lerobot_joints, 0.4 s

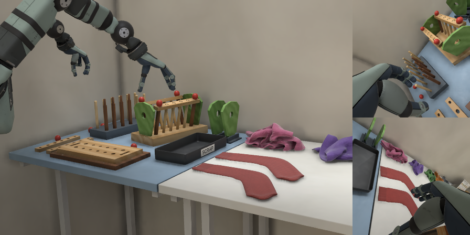R joints 141 -4 48 86 47 -16 2, 561 10 287, 0 0 -100, 100 0 0, 81, tips 13 -10 103, 18 89 104, 3 90 105, -11 90 102. L joints 141 -7 -82 120 -55 -5 4, 369 499 293, 0 0 -100, -80 -60 0, 41, tips 13 -12 104, 19 -66 105, 5 -66 105, -9 -33 56. Torso joints 725. Base. Camera 227 -1532 531, 24 95 -21, 97 -26 -4
{"right_j1.pos": 141.0, "right_j2.pos": -4.3, "right_j3.pos": 47.6, "right_j4.pos": 86.4, "right_j5.pos": 47.3, "right_j6.pos": -16.3, "right_j7.pos": 1.7, "right_grip.pos": 100, "right_thumb_x.pos": 12.5, "right_thumb_y.pos": -10.3, "right_thumb_z.pos": 103.3, "right_index_x.pos": 17.8, "right_index_y.pos": 89.0, "right_index_z.pos": 104.3, "right_middle_x.pos": 3.3, "right_middle_y.pos": 89.6, "right_middle_z.pos": 105.3, "right_ring_x.pos": -10.6, "right_ring_y.pos": 89.9, "right_ring_z.pos": 102.2, "left_j1.pos": 141.3, "left_j2.pos": -6.6, "left_j3.pos": -82.0, "left_j4.pos": 120.3, "left_j5.pos": -55.4, "left_j6.pos": -4.8, "left_j7.pos": 3.5, "left_grip.pos": 51, "left_thumb_x.pos": 12.7, "left_thumb_y.pos": -12.4, "left_thumb_z.pos": 104.5, "left_index_x.pos": 19.5, "left_index_y.pos": -65.9, "left_index_z.pos": 105.3, "left_middle_x.pos": 5.2, "left_middle_y.pos": -65.9, "left_middle_z.pos": 105.1, "left_ring_x.pos": -8.5, "left_ring_y.pos": -33.4, "left_ring_z.pos": 55.6, "t1.pos": 724.7, "forward.pos": 0.0, "left.pos": 0.0, "turn_left.pos": 0.0}

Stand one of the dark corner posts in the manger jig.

{"right_j1.pos": 140.9, "right_j2.pos": -4.3, "right_j3.pos": 47.6, "right_j4.pos": 86.3, "right_j5.pos": 47.3, "right_j6.pos": -16.3, "right_j7.pos": 1.7, "right_grip.pos": 100, "right_thumb_x.pos": 12.5, "right_thumb_y.pos": -10.3, "right_thumb_z.pos": 103.3, "right_index_x.pos": 17.8, "right_index_y.pos": 89.0, "right_index_z.pos": 104.3, "right_middle_x.pos": 3.3, "right_middle_y.pos": 89.6, "right_middle_z.pos": 105.3, "right_ring_x.pos": -10.6, "right_ring_y.pos": 89.9, "right_ring_z.pos": 102.2, "left_j1.pos": 138.9, "left_j2.pos": -8.4, "left_j3.pos": -80.8, "left_j4.pos": 118.6, "left_j5.pos": -51.6, "left_j6.pos": -4.9, "left_j7.pos": 13.0, "left_grip.pos": 51, "left_thumb_x.pos": 12.8, "left_thumb_y.pos": -12.1, "left_thumb_z.pos": 104.5, "left_index_x.pos": 19.5, "left_index_y.pos": -66.1, "left_index_z.pos": 105.3, "left_middle_x.pos": 5.2, "left_middle_y.pos": -65.8, "left_middle_z.pos": 105.1, "left_ring_x.pos": -7.7, "left_ring_y.pos": -33.4, "left_ring_z.pos": 55.7, "t1.pos": 724.7, "forward.pos": -0.1, "left.pos": -0.1, "turn_left.pos": 0.0}
